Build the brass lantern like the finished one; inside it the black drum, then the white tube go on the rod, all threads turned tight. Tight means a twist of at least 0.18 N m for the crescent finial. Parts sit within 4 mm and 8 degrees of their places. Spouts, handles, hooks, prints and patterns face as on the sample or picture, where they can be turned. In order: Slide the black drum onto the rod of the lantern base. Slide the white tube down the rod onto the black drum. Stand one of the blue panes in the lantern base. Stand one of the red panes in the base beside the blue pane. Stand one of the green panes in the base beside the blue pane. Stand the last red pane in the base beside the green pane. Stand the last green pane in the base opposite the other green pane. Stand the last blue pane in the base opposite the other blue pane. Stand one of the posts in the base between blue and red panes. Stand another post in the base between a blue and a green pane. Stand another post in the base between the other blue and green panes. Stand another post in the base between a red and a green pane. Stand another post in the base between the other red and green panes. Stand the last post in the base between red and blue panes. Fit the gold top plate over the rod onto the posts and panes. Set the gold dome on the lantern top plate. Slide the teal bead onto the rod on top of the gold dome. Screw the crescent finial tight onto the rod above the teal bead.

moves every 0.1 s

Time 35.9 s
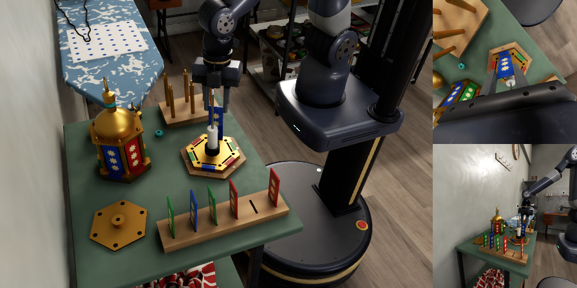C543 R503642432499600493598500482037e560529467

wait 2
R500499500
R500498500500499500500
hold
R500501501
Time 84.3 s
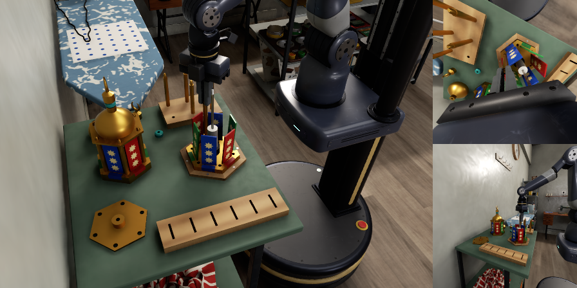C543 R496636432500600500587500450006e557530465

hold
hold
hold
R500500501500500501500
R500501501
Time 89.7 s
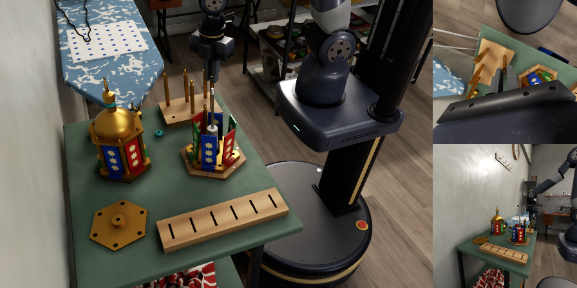C543 R500641465500600501587501450007e564528475

hold
hold
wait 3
R500492500
R501485500
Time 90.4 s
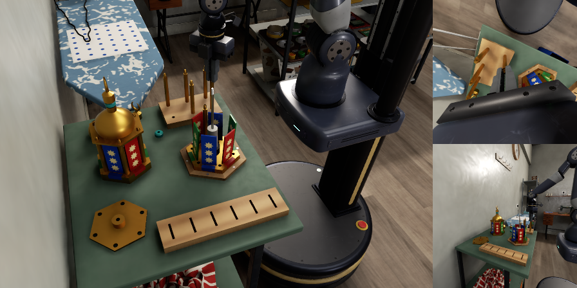C543 R500640465500600501587501450006e564528475

R505481495
R510481488
R518484478
R525489469
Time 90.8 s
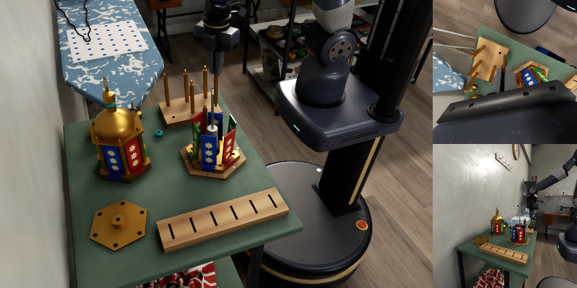C543 R504632460499600501587501450006e572527476

R527493464
R524496462
R516497461
R506498461
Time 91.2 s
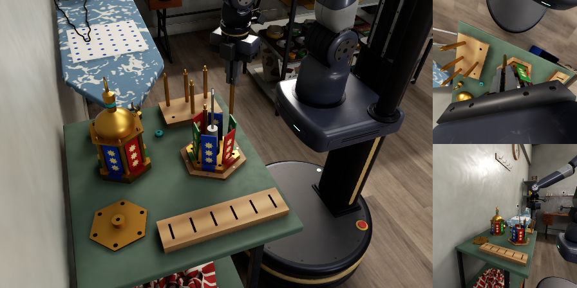C543 R514630444499600501587501450006e577526476

R494501465
R487505469
R488511480
R493516489
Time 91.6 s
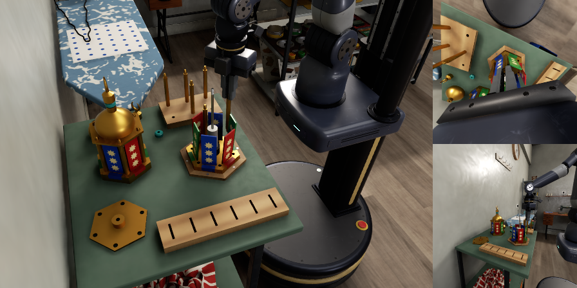C543 R510632431500600501587501450006e569527470

R497513496
R500506499
R500501501
R500500501
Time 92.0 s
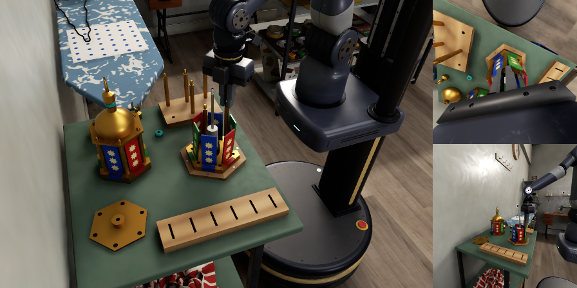C543 R509636430499600500587501450006e566528468

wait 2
R501501501
R501502501
R500503501499499500500
R500504501
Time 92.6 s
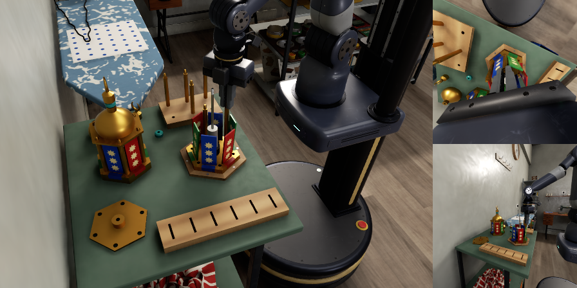C543 R509637430499600500587501451006e566528468

R500504501500500500500
R500504500
R500504500
R500504501
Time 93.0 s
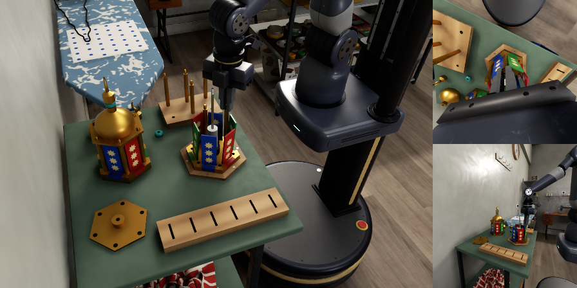C543 R509639429499600500587501451006e565528467

R500504501
R500504501
R500503500
hold
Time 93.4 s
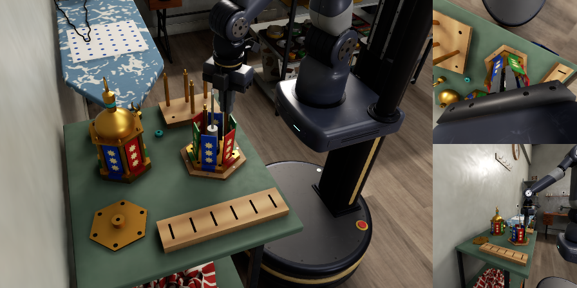C543 R509640430499600500587501451006e564529466

hold
R500501501500500500511
hold
hold
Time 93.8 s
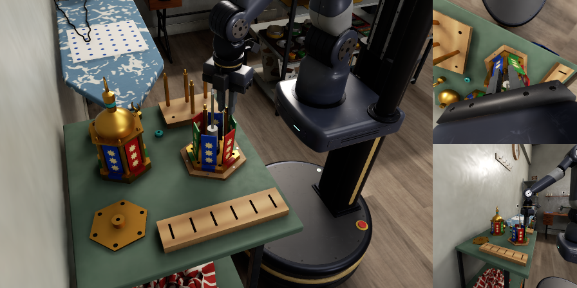C543 R509641430499600500587501451017e564529466

hold
hold
hold
hold
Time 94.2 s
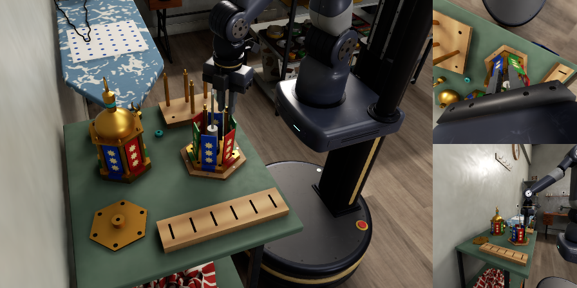C543 R509641430499600500587501451017e564529466

hold
R500490501
R499482502
R494480509
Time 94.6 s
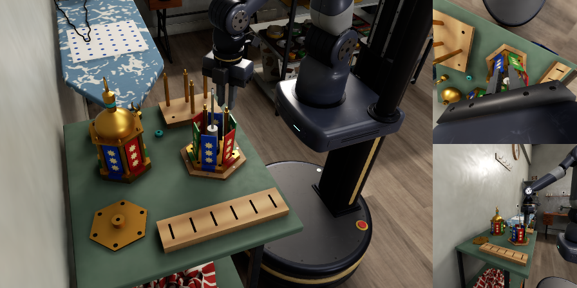C543 R509636430499600500587501451017e566528468

R487483518500500500506
R478486529
R473490536
R470494538
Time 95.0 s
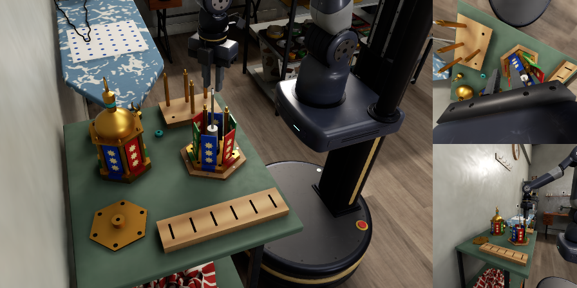C543 R499630443500600500587500451023e566528471

R470497539
R471500538
R475504534
R482510524
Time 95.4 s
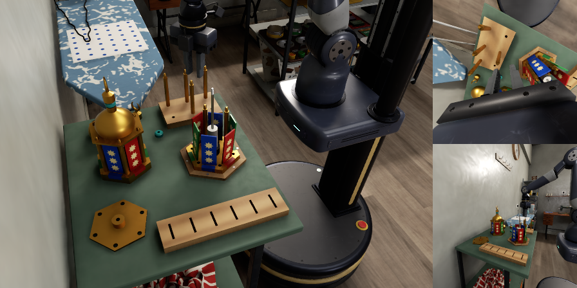C543 R487631458500600500587500451023e559529473

R489514514
R495511506
R499506502
hold
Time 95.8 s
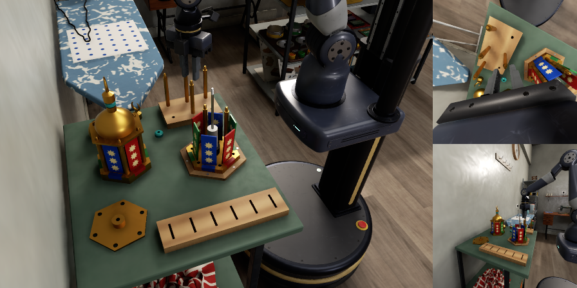C543 R485635460500600500587500451023e555530473

R501500500
hold
hold
R500506500
R500512500
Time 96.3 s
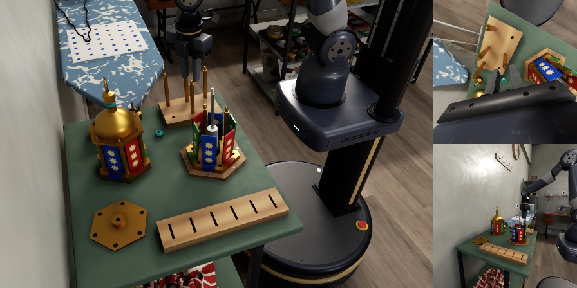C543 R485637460500600500587501451023e554530473

R501513500
R501510501
R501505501
hold
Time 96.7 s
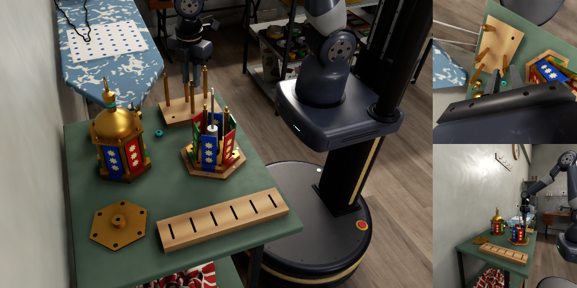C543 R486641460500600500587501451023e552531472

R500500500
R500500500500500500476
hold
hold
hold
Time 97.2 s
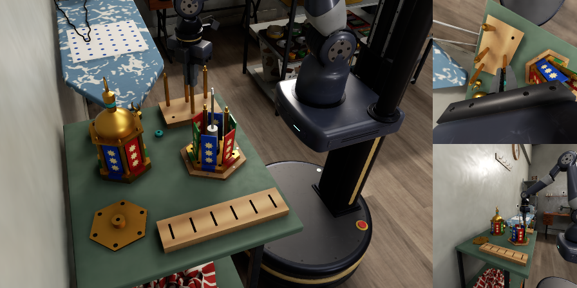C543 R485641460500600500587501451007e552531472

hold
hold
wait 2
R501491501
R501482499
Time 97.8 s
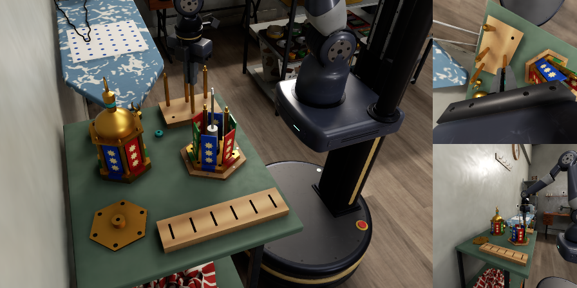C543 R486638460500600500587501451006e553531473

R501472493
R502465485
R503460477
R504458471
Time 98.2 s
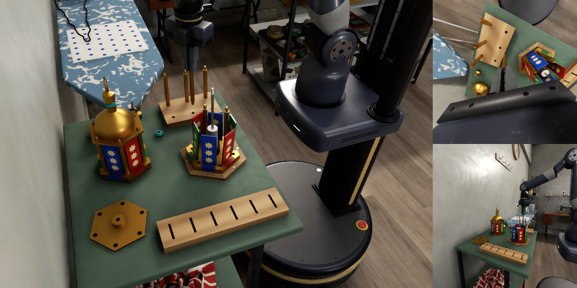C543 R486623452499600501587501451006e560529472

R504458468
R504459467
R504460466
R504461466
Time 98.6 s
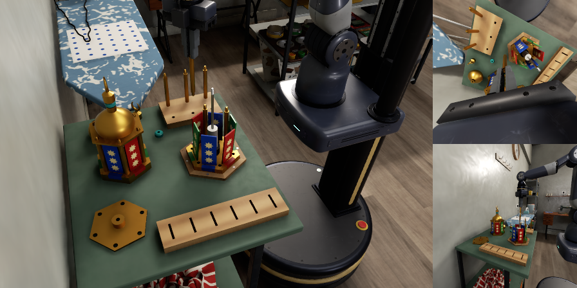C543 R488605438499600501587501451006e564528471

R504460466
R504461467
R504465470
R504470473
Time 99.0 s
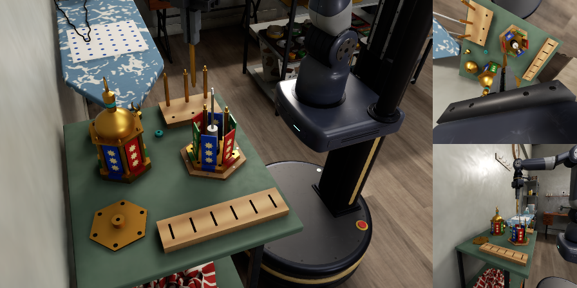C543 R490589424499600501587501450006e563529467

R503479477
R502489480
R502501483
R503511485
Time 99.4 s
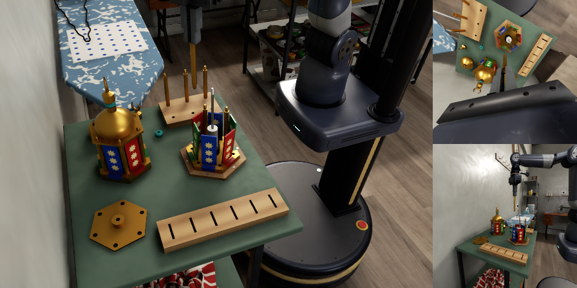C543 R491587415499600501587501450006e560530464

R502522487
R501531489
R501541491
R501547493
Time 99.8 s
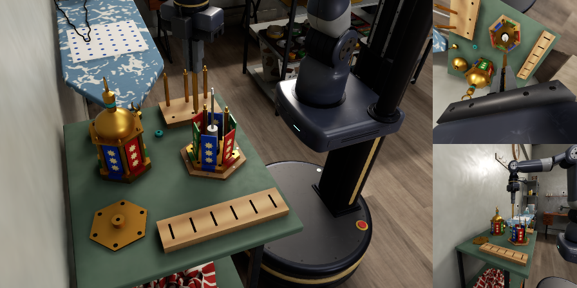C543 R491602410499600501587501450006e558531461

R501550495
R501551497
R501551499
R501549500
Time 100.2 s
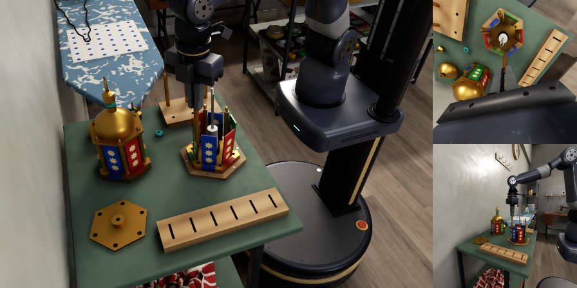C543 R491624409500600501587501451006e554533457

R501540500
R501530500
R500517501
R500507501
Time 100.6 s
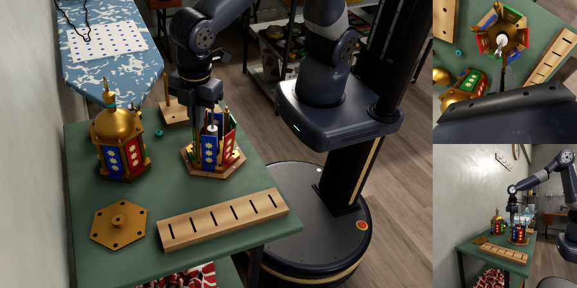C543 R491635408499600500587501451006e550535453

hold
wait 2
R500500501
R500502501
R501503501
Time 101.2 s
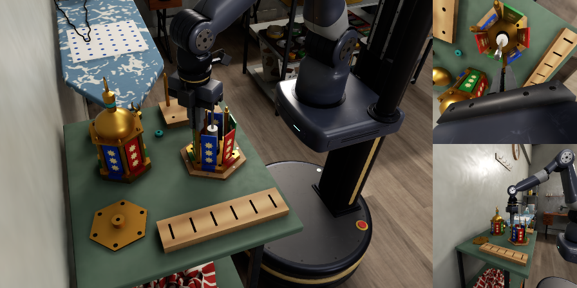C543 R491636408499600500587501451006e549536453

R501503501
R501504501
R500504501
R500504501
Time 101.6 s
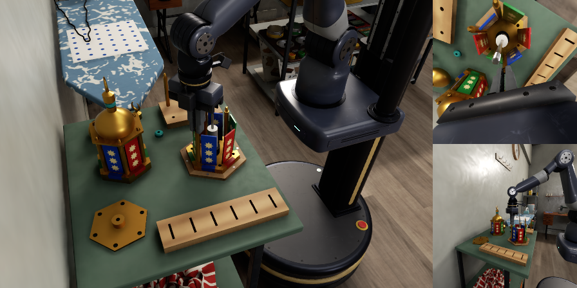C543 R491638408499600500587501451006e549536453

R500504501
R501504501
R501504501
hold
